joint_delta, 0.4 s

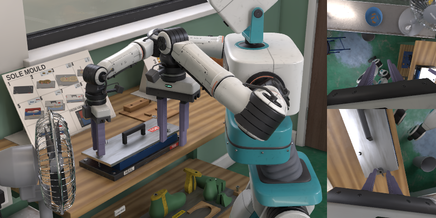R joints 96 5 -104 60 -79 81 26, 554 -18 88, 1 0 -100, -47 88 0, 36. L joints 146 74 -111 124 -59 108 -63, 301 321 288, 0 0 -100, 91 -42 0, 45. Torso joints 336. Base. Camera 273 1585 887, 4 -92 -38, -100 -4 -1

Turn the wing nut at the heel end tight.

R509532504613490493463501 L500500500500500501500500 B500500500
